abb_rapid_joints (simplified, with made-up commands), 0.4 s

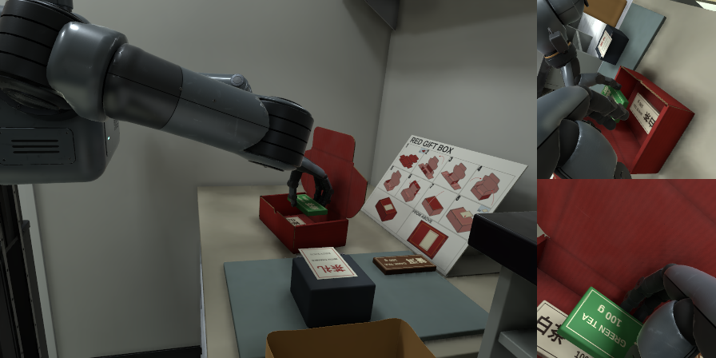R joints 72 22 -83 90 36 -74 90, 587 110 966, -1 1 -100, 100 4 -1, 53, tips 17 13 124, 27 82 125, 6 82 125, -16 82 121. L joints 16 87 -17 108 119 -59 -88, 535 335 1036, 41 -3 -91, 8 100 1, 96, tips 17 13 122, 29 -106 123, 6 -107 125, -18 -107 121. Torso joints 731. Base. Camera 209 -699 1275, 30 91 -27, 95 -30 5
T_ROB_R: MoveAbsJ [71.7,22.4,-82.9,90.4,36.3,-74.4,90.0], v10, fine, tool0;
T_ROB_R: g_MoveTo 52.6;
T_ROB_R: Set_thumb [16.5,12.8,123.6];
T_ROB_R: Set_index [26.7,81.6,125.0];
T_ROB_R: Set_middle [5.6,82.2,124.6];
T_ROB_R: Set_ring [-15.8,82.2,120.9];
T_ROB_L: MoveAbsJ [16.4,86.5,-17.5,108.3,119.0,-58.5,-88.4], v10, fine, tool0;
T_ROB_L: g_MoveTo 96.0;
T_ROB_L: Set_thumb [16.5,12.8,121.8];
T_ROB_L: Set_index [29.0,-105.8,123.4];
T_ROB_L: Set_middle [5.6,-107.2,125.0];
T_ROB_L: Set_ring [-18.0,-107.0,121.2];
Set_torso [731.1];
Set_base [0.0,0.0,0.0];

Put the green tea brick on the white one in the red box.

T_ROB_R: MoveAbsJ [73.8,15.3,-83.2,83.0,37.5,-72.7,88.0], v150, fine, tool0;
T_ROB_R: g_MoveTo 37.2;
T_ROB_R: Set_thumb [18.5,36.7,119.6];
T_ROB_R: Set_index [25.8,69.0,123.8];
T_ROB_R: Set_middle [5.6,75.5,123.5];
T_ROB_R: Set_ring [-15.8,77.8,120.3];
T_ROB_L: MoveAbsJ [16.5,86.5,-17.5,108.5,118.9,-58.5,-88.2], v10, fine, tool0;
T_ROB_L: g_MoveTo 95.8;
T_ROB_L: Set_thumb [16.7,12.5,122.2];
T_ROB_L: Set_index [28.6,-105.5,124.2];
T_ROB_L: Set_middle [5.6,-107.4,125.0];
T_ROB_L: Set_ring [-18.5,-107.4,120.6];
